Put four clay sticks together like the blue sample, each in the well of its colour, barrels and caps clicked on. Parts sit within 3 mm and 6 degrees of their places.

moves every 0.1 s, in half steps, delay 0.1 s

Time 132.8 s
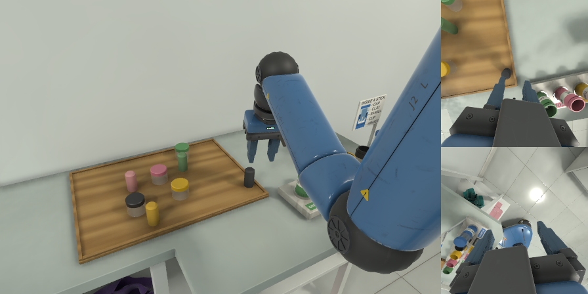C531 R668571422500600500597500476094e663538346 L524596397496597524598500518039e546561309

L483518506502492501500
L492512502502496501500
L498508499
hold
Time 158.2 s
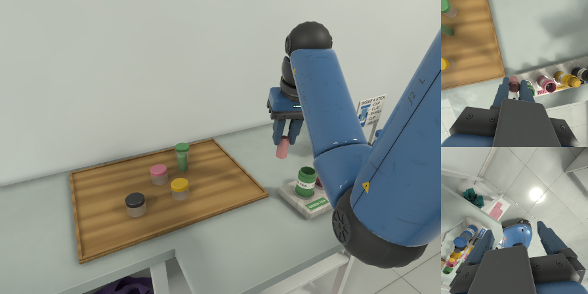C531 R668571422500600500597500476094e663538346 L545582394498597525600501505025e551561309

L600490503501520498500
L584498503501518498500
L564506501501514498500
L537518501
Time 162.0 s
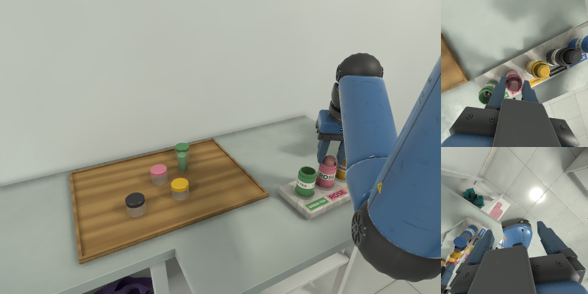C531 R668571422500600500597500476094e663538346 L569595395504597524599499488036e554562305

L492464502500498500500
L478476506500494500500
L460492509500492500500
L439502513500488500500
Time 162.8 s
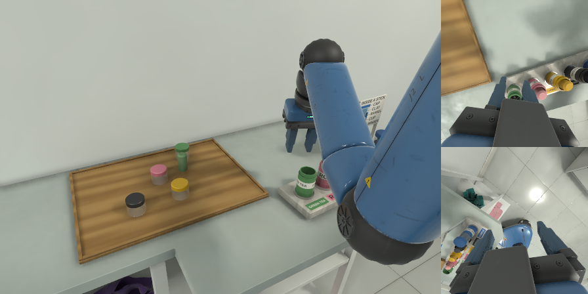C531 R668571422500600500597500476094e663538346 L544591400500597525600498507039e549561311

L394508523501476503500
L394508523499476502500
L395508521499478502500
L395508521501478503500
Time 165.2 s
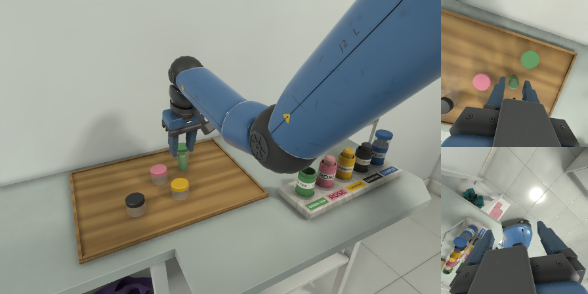C531 R668571422500600500597500476094e663538346 L476603415486597521583500555039e525548334

L500518500
L500512500
L500506500
hold
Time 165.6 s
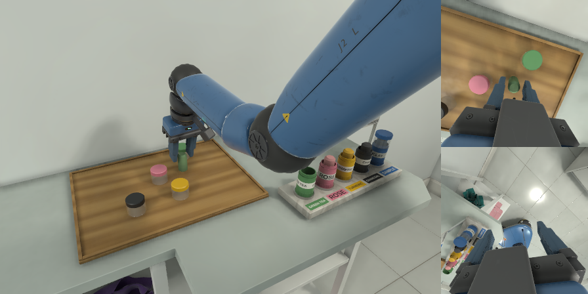C531 R668571422500600500597500476094e663538346 L475607416486597521583500555039e525547334

hold
L500498500500500500484
hold
hold
L501500498
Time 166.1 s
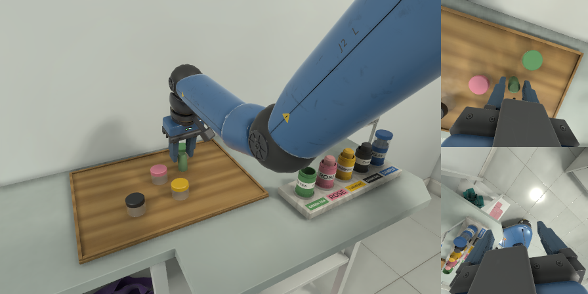C531 R668571422500600500597500476094e663538346 L476607415486597521583500555030e525547334

hold
hold
hold
L500490500
L500478500
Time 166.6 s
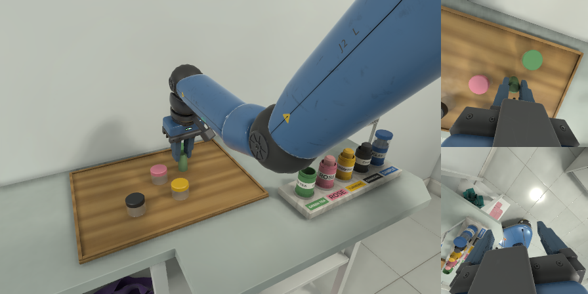C531 R668571422500600500597500476094e663538346 L476607415486597521583500555025e525548334

L503458499
L512442495500504500500
L533438487500508500500
L553444480500514500500
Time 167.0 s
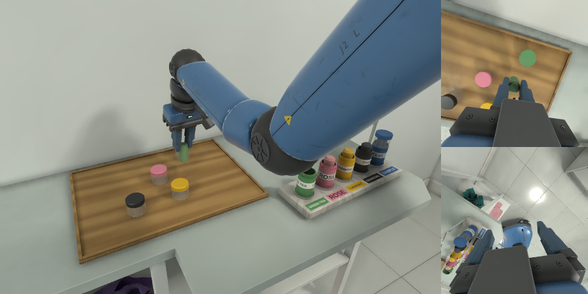C531 R668571422500600500597500476094e663538346 L479595414487597522585500553025e526549333

L574460474498518499500
L587472470498522499500
L596480466500524500500
L600484464500526500500
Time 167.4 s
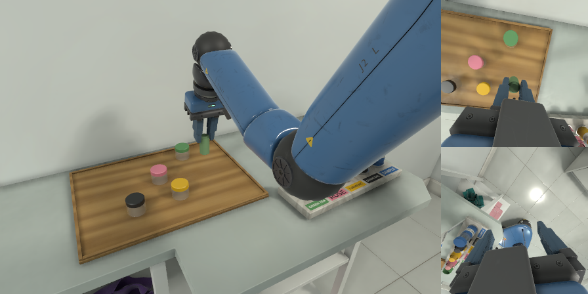C531 R668571422500600500597500476094e663538346 L494589409490597523591500541025e532553327

L601484462498526499500
L600484464498526499500
L602484465500526500500
L603484463501526498500
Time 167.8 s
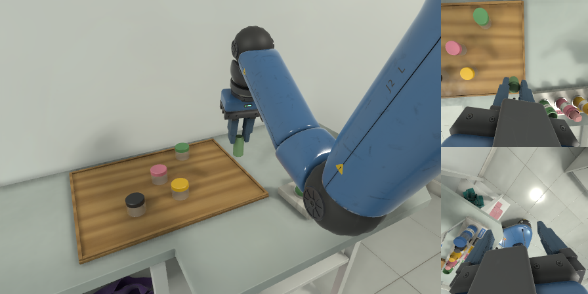C531 R668571422500600500597500476094e663538346 L516585401494597524597501522025e541559318

L603484463499526497500
L600484464498526499500
L596486466500526500500
L591488468500524500500
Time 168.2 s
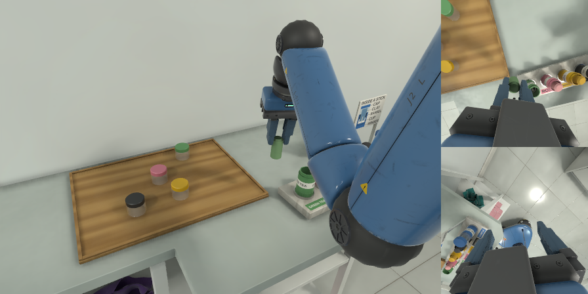C531 R668571422500600500597500476094e663538346 L538581393499597525600501503025e548561309

L577496471499520497500
L559506479499516497500
L535516488
L515524495500504500500
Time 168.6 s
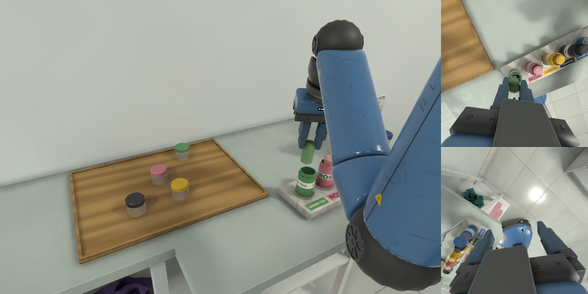C531 R668571422500600500597500476094e663538346 L553582387503597525599500490025e551563302

L504520498
L500510500
hold
hold
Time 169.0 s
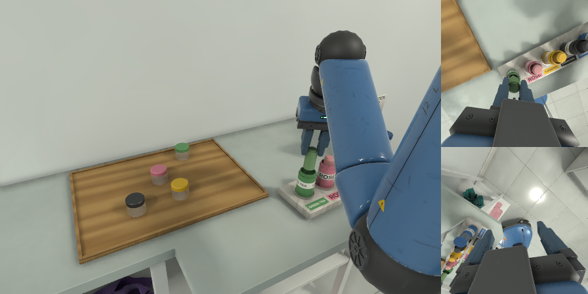C531 R668571422500600500597500476094e663538346 L554585387503597525599500489025e551563300

hold
L498506499
L498512499
L501516498
L501518498
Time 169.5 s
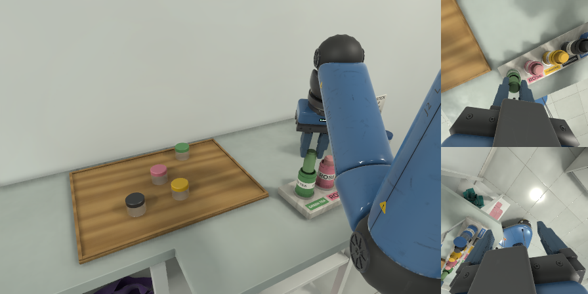C531 R668571422500600500597500476094e663538346 L554587387503597525599500489025e551563299

L500518500
L500518500
L500520500
L500520500
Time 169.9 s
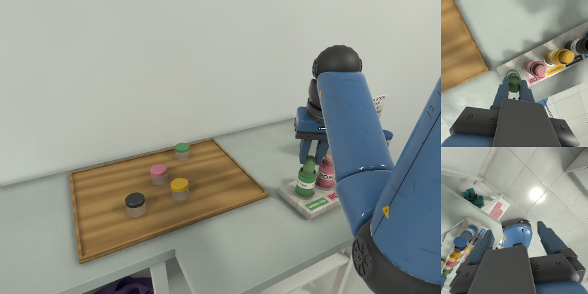C531 R668571422500600500597500476094e663538346 L554592387503597525599500489025e551563298

L498518499
L499518497
L501514498
L500508500
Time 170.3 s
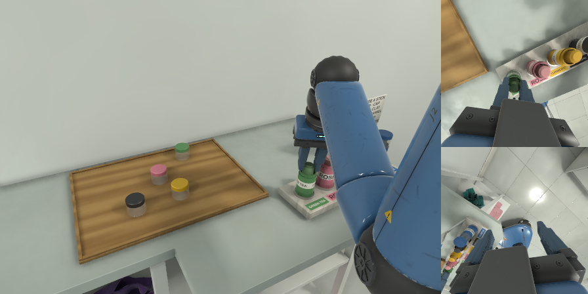C531 R668571422500600500597500476094e663538346 L554595386503597524599500489025e551563296

L500502500
hold
L500502500500500500500
hold
L500502500500500500511
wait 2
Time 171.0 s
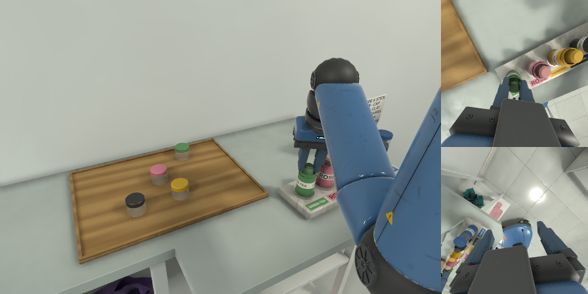C531 R668571422500600500597500476094e663538346 L554596387503597525599500489025e551563296

hold
hold
hold
hold
